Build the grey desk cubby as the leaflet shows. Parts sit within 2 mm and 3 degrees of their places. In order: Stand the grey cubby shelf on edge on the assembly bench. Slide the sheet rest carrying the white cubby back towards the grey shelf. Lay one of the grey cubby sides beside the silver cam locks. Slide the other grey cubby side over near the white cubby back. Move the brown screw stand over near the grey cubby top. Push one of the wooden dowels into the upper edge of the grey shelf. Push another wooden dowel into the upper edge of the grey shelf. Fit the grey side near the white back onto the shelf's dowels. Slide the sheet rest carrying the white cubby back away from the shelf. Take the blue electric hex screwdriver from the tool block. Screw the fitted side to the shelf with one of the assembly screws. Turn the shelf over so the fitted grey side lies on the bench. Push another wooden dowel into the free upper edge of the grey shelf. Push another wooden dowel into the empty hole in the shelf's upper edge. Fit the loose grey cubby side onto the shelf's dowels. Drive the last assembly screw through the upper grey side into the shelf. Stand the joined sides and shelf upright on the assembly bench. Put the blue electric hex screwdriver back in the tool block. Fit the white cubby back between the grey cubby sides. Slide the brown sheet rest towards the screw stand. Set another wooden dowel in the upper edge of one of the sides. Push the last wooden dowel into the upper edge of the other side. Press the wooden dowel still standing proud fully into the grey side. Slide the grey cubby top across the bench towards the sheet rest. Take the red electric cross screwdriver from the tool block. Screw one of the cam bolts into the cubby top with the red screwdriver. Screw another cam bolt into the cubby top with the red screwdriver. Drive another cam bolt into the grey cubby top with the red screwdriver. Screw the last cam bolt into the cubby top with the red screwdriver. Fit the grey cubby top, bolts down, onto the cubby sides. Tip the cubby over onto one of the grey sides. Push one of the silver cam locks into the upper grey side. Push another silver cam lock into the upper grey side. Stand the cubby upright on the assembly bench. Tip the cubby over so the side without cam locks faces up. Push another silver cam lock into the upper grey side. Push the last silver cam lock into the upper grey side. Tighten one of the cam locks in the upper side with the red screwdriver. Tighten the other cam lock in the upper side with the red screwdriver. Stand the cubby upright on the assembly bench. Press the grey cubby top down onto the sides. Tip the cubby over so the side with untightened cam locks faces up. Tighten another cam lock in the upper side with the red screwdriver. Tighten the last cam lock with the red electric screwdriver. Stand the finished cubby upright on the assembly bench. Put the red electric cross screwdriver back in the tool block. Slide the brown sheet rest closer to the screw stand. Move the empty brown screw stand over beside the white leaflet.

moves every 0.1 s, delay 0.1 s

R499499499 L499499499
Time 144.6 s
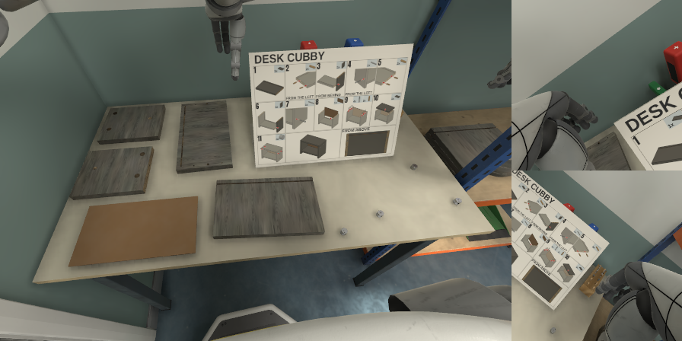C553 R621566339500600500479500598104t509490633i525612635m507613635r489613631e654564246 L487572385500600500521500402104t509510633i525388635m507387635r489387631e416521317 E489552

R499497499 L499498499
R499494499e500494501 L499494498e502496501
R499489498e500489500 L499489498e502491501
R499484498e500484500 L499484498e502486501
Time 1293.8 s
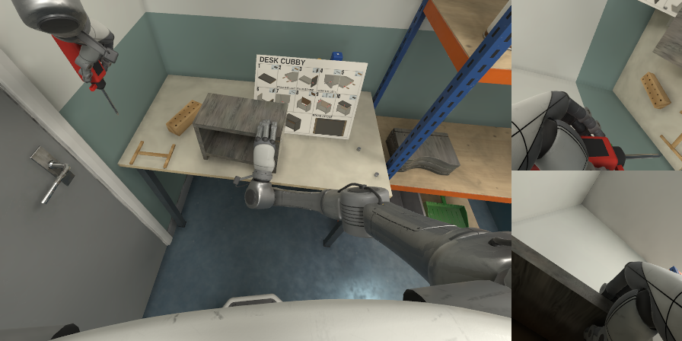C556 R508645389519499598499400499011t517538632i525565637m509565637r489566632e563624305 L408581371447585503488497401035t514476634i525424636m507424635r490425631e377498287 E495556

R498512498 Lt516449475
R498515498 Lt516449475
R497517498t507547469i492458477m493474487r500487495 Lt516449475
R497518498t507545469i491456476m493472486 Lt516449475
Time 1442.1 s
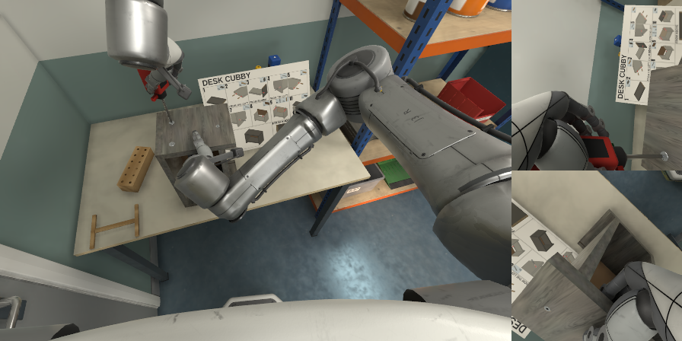C556 R461622355464500593500600500011t516535634i526562637m506563636r488563632e548568339 L443587368445581521468503405035t514476634i531426635m508425634r490424631e396497304 E495556

Rt509555463 Lt510443470
Rt509555463 Lt510443470r500509498
Rt509555463 L500501499t510443470
Rt509555463 L500504499t510443470
Rt509555463 L500506499t510443470
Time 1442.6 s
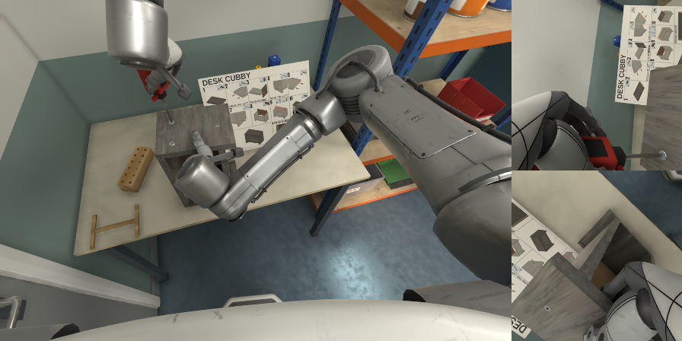C556 R461622356464500593500600500011t516535634i526562637m506563636r488563632e548568339 L444587368445581521468502405035t514476633i527425635m507425635r489425631e396497304 E495556

Rt509555463 L500508499t510443470
Rt509555463 L500509499t510443470
Rt509555463 Lt508444470
Rt509555463 L498510500t508444470
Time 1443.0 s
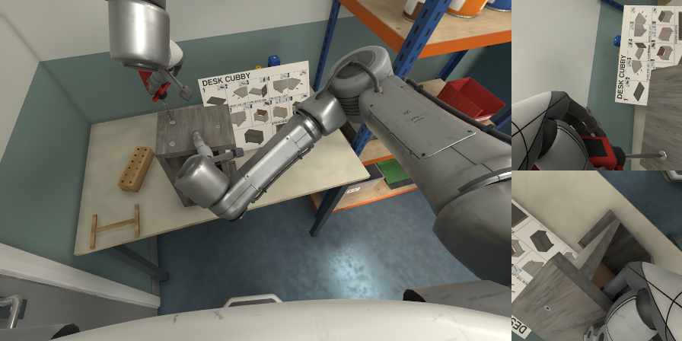C556 R461622356464500593500600500011t516535634i526562637m506563636r488563632e548568340 L444587369445581521468503405035t514476633i527425635m507425634r489425631e396498306 E495556

Rt509555463 Lt508444471
Rt509555463 Lt508444471
Rt509555463 L498511499t508444471
Rt509555463 Lt508444471
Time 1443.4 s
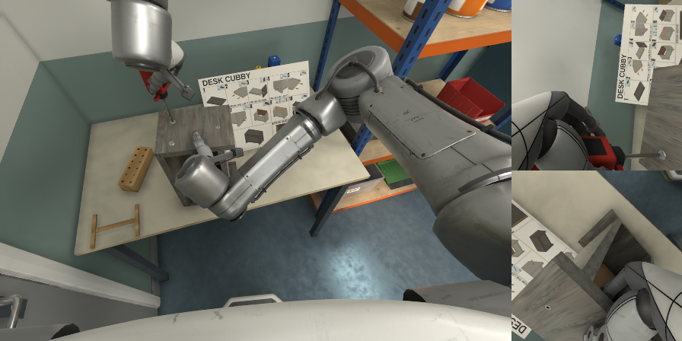C556 R461622356464500593500600500011t516535634i526562637m506563636r488563632e548568340 L444587369445581521469503405035t514475633i526424636m506424635r488425631e397498306 E495556

Rt509555463 Lt508444471
Rt509555463 Lt508444471
Rt509555463 Lt508444471
Rt509555463 L497510500t508445471
Rt509555463 Lt508445471
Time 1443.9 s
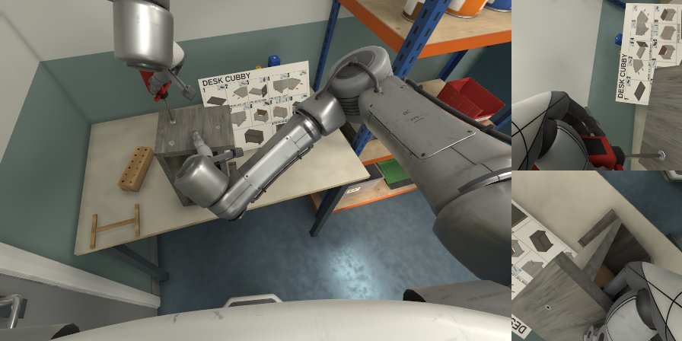C556 R461622356464500593500600500011t516535634i526562637m506563636r488563632e548568340 L444587369445581520470503405035t514475633i526424636m506424635r488425631e397498307 E495556

Rt509555463 Lt508445471
Rt509555463 L497511499t508445471
Rt509555463 Lt508445471
Rt509555463 L498510499t508445471
Rt509555463 Lt508445471
Rt509555463 Lt508445471
Rt509555463 L497511499t508445471
Rt509555463 Lt508445471
Rt509555463 Lt508445471
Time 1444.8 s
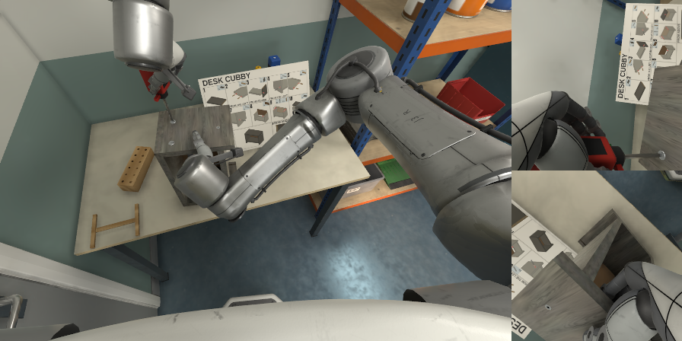C556 R461622356464500593500600500011t516535634i526562637m506563636r488563632e548568340 L444587369445581520470503405035t514475633i526424636m506424635r488425631e397498307 E495556

Rt509555463 Lt508445471
Rt509555463 Lt508445471
Rt509555463 Lt508445471
Rt509555463 Lt508445471
Rt509555463 L498508499t507446473i496534486
Rt509555463 L498503499t507448475i496533487m500515495
Rt510555463 L498498499t507449476
Rt510555464i491461477 L498493499t507449476i495532488
Rt510555464 L499486499t507450477
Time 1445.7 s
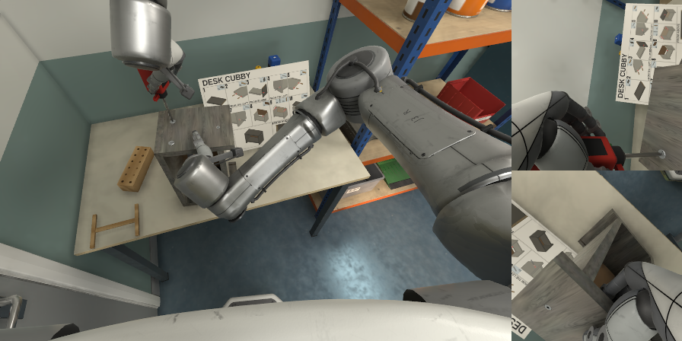C556 R461622356464500593500600500011t516535634i526562637m506562636r488563632e548568340 L444587369445581520469503405035t514475633i526424636m506424635r488425631e397498305 E495556

Rt510555464r500492497 L500477499t506450477i497531488
Rt510555463 L496474502501498500500t506450477r501508498
Rt510555463 L489475507500495500500t506451477m500514495
Rt510555464 L481479513500492500500t506451478i498531489
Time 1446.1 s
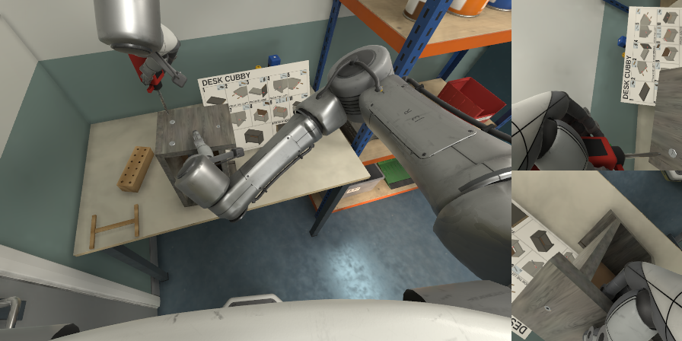C556 R461622355464500593500600500011t516535634i526562637m506562636r488563632e549568339 L442580369445581520469503405036t514476633i524424636m506424635r488425631e394494301 E495556

Rt510555464 L475482518499490500500t506451478r500508498
Rt510555464 L474484519499490500500t506451478
Rt510555464 L476484517500490500500t506451478i496530489
Rt510555463 L481486514500491501500t506451478
